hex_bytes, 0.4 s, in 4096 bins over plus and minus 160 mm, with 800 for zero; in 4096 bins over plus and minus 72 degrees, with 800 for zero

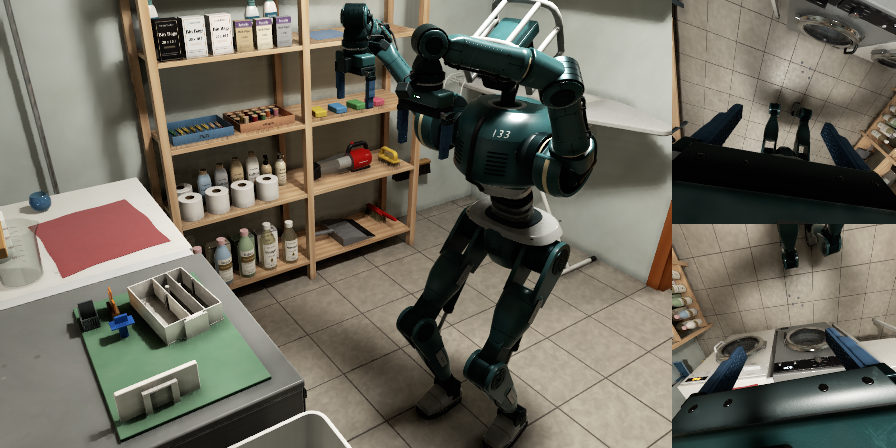R 47 422 1492, 0 100 0, 61 0 -80, 110. L 178 417 1128, 0 100 0, -61 0 79, 110. Base. Camera 824, 0 47 88, 100 1 0

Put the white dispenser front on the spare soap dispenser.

800800800800800800000800800800800800800000A69815832
